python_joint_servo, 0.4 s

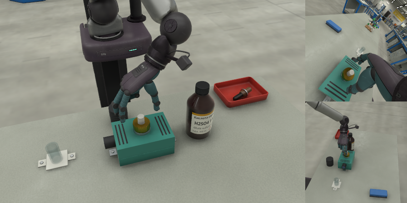R joints -8 35 11 90 133 -69 -55, 566 22 131, 4 0 -100, 11 -99 1, 85, tips 14 -3 125, 24 97 125, 6 96 125, -10 40 63, -22 40 58. Torso joints 634. Camera 1085 -68 587, -76 19 -63, 26 96 -3
arm.servo_j([-0.138, 0.610, 0.192, 1.577, 2.317, -1.210, -0.965])
arm.gripper.move(0.085)
arm.move_thumb(0.014, -0.003, 0.125)
arm.move_index(0.024, 0.097, 0.125)
arm.move_middle(0.006, 0.096, 0.125)
arm.move_ring(-0.010, 0.040, 0.063)
arm.move_little(-0.022, 0.040, 0.058)
torso.move(0.634)

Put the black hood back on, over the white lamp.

arm.servo_j([-0.329, 0.410, 0.083, 2.139, 1.964, -0.968, -0.022])
arm.move_middle(0.006, 0.097, 0.125)
arm.move_ring(-0.010, 0.040, 0.066)
arm.move_little(-0.021, 0.039, 0.059)
